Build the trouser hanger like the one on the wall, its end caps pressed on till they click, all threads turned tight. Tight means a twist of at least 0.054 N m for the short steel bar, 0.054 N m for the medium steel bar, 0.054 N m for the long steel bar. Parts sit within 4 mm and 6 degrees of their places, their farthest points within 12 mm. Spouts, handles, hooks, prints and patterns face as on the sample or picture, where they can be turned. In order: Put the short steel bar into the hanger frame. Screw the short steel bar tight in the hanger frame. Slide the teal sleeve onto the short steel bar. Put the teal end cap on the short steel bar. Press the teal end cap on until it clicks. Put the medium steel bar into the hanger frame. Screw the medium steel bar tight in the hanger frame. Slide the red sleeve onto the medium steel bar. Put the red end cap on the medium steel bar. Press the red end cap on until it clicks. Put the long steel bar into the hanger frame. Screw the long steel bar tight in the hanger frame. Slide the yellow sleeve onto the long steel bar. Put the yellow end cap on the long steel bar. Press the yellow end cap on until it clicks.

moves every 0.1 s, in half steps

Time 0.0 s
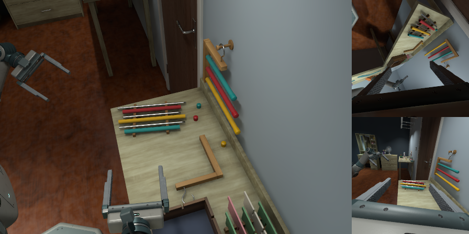C547 R462674369487518597599507512128e439715246 L371689480583537458554467577128e272727472

R498498499 L498498499
R498496499 L498496499
R498486499e500488500 L498486499e500488500
R498474499e500476500 L498474499e500474500
R498458499e500460500 L498458499e500460500
R497446498e503450500 L498446499e500450503
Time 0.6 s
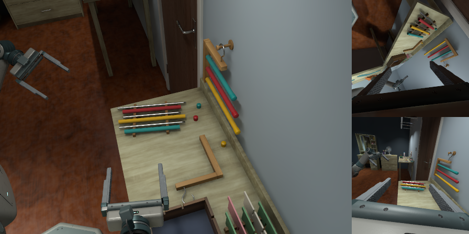C547 R463670369487518597599507512128e440712246 L372686480583537458554467577128e272723473

R498434499e508440499 L498434499e501440508
R498434499e508438499 L498434499e501440508
R498440499e503444500 L498442499e500444503
R498442499e502446501 L498444499e502446501
R497446498e499448502 L498446499e501448498
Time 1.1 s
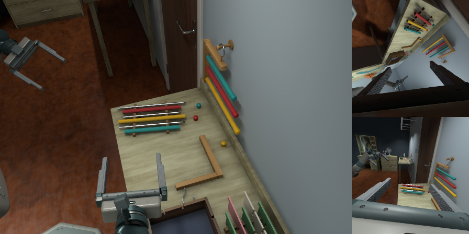C547 R463658369487518597599507512128e441699246 L372673480583537458554467577128e272711474

R498446499e500448500 L498444499e500446500
R498446499e500448500 L498444499e500446500
R498444499e502446501 L497444498e500446500
R498444499e502446501 L497444498e500446500
R498444499e500446500 L498446499e500446500
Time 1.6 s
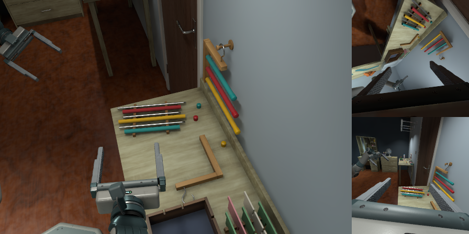C547 R463646369487518597599507512128e441688246 L371661480583537458554467577128e272700474

R497446498e499448502 L498446499e501448498
R497446498e500446500 L498446499e501446498
R498444499e500446500 L498444499e500446500
R498444499e500444500 L498444499e500446500
R498446499e499446502 L498446499e500446500
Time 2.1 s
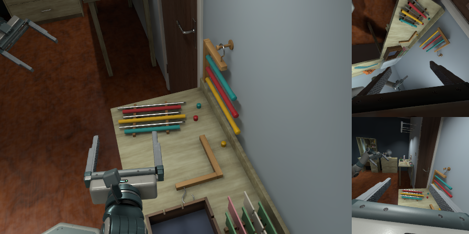C547 R462636369487518597599507512128e441676246 L372651480583537458554467577128e272689474

R498452499e494452501 L498452499e501450493
R498464499e492462501 L497464498e500460490
R498478499 L497478498
hold
hold
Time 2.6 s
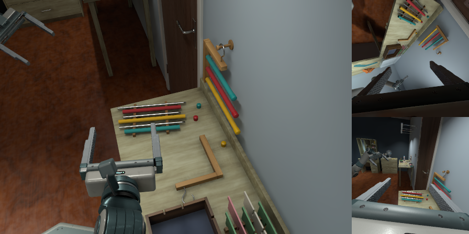C547 R462628369487518597599507512128e439669246 L371644480583537458554467577128e272681472

hold
B501502498
B507508491
B515518480
B524529468
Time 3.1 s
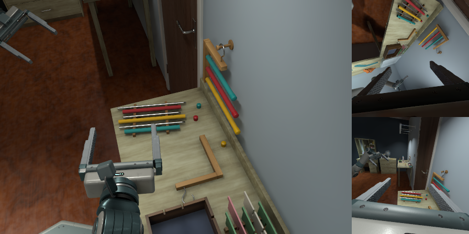C547 R463628369490518598599507509128e437669248 L375643482582537456556467576128e275681478

B532538458
B538543451
L501502506 B541546447
B542547447
B540545449
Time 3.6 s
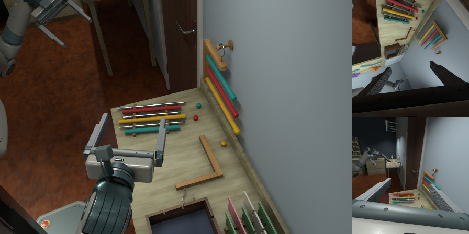C547 R469628378507518598599507492128e422669261 L403644504572537442569467565128e303681517

B535540454
B529533461
B521524472
B512514484
R495498490
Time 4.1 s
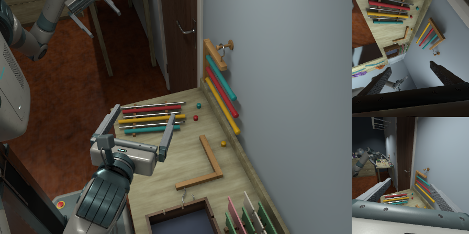C547 R475628382519519596598507479128e412669272 L424644516564537433576468556128e327681540

hold
hold
hold
hold
hold
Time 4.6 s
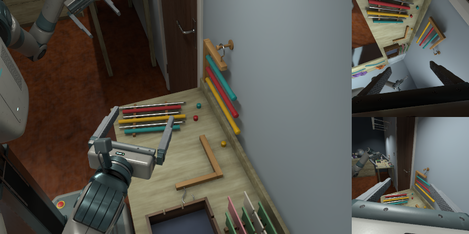C547 R474628380519518596598507479128e412669272 L424643514565537433576467556128e327681540

hold
hold
hold
hold
hold
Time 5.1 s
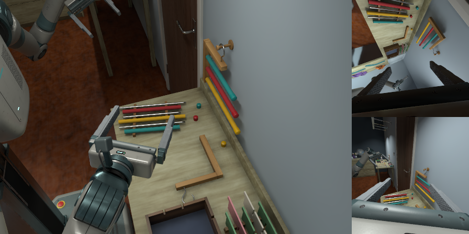C547 R474628381519518596598507479128e412669272 L424643515565537433576467556128e327681540

hold
R497502501499498497500 L499504497503502499500
R497508501496496494500 L499508496505504497500
R499520504492492491500 L503520491511510498500
R502532507487488487500 L506530487516514497500
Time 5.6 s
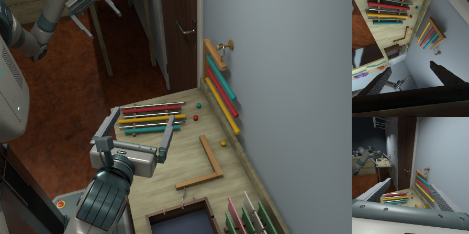C547 R474629381518520596598504481128e413669272 L424645514563538433577465553128e328682540

R505544510483482482500 L510544484523522495500
R507554511479478476500 L513554481528526493460
R506562513475476473500 L515562480533530490460
R506568513474476470460 L516564478535530491460
R506568513474474470460 L516566478537532491460
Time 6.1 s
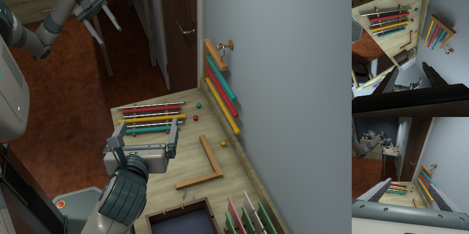C547 R476641384508532595599486497110e419668274 L428656511553549431583452530080e332681541

R508570513474474470460 L516566478537532491465
R508568513474474470462 L516568478537532491500
R510570514472474469500 L518568479537532491500
R509568511472474469500 L517566480537532491500e515478524
R509570511472474469500 L517566480537532491500e513472530
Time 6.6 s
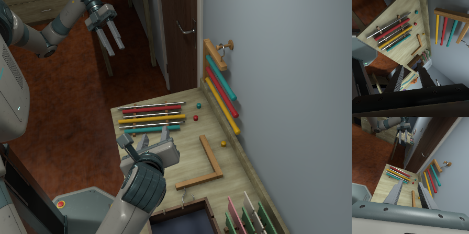C547 R478656387499548587592467520050e427667277 L432671506540564434583444496045e338680544

R509570511472474469500 L517566482537532489500e515476524
R511570512472474469500 L517568482535532489500
R511568510474474470500 L518566483535530491500
R514568509474474470500 L518566483535530491500
R512568508474474470500 L519566481537532491500
